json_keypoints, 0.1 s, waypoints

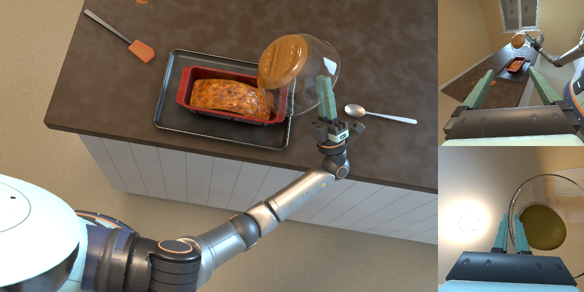R 507 -485 1179, 57 38 72, 49 55 -68, 10. L 348 201 1234, 44 -88 -16, -90 -44 -3, 80. Camera -8 -280 1995, 37 0 -93, 16 -99 6
{"right": {"points": [438.0, -530.3, 1092.1, 499.5, -492.7, 1189.2, 514.4, -476.4, 1168.9]}, "left": {"points": [295.2, 307.1, 1253.7, 302.6, 179.0, 1232.4, 392.5, 222.7, 1235.8]}}

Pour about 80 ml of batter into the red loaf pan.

{"right": {"points": [438.4, -517.7, 1111.3, 500.7, -469.3, 1202.2, 510.9, -459.7, 1187.9]}, "left": {"points": [294.5, 307.7, 1253.9, 301.9, 179.6, 1232.7, 391.8, 223.3, 1236.1]}}
